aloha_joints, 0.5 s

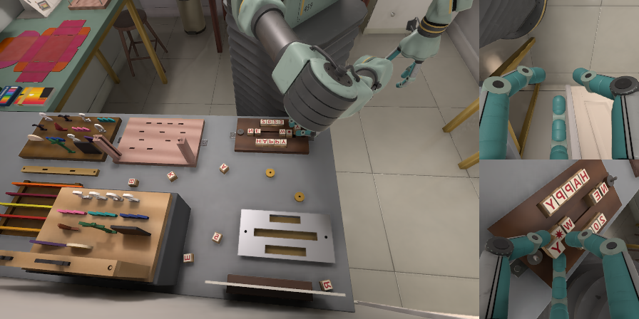R joints 90 26 -118 124 -118 118 76, 278 -221 58, -37 -52 -77, -91 38 18, 24, tips 0 -21 146, 15 8 145, -18 11 146. L joints 92 34 -97 127 -124 101 137, 380 120 109, 0 0 -100, 25 97 0, 39, tips 0 27 147, 24 -13 147, -23 -14 147. Torso joints 346. Base. Camera 524 -612 640, -41 27 -87, 64 77 -7
[1.605, 0.598, -1.699, 2.222, -2.170, 1.768, 2.395, 0.27, 0.000, 0.027, 0.147, 0.024, -0.013, 0.147, -0.023, -0.014, 0.147, 1.579, 0.447, -2.063, 2.157, -2.063, 2.061, 1.327, 0.17, 0.000, -0.021, 0.146, 0.015, 0.008, 0.145, -0.018, 0.011, 0.146, 0.346, 0.000, 0.000, 0.000]

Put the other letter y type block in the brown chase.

[1.605, 0.598, -1.699, 2.223, -2.171, 1.768, 2.396, 0.27, 0.000, 0.027, 0.147, 0.024, -0.013, 0.147, -0.023, -0.014, 0.147, 1.553, 0.457, -2.081, 2.162, -2.090, 2.043, 1.340, 0.06, 0.000, -0.019, 0.145, 0.015, 0.009, 0.145, -0.016, 0.008, 0.145, 0.346, 0.000, 0.000, 0.000]
